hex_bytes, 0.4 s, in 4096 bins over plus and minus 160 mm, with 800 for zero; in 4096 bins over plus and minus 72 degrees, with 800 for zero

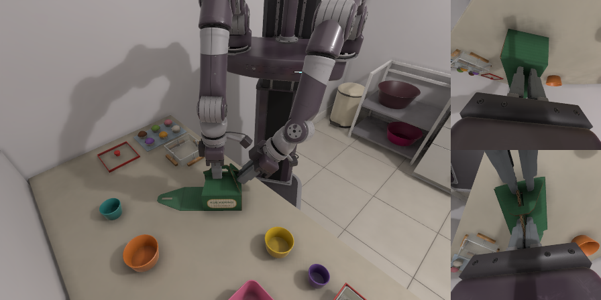R -46 543 524, -1 100 -1, -2 -1 -100, 8. L 30 555 516, -65 76 1, -1 0 -100, 14. Base. Camera 666, -3 65 76, 100 4 0

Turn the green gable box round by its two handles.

800800800800800800F428327FF7CD800800800DAE800800800
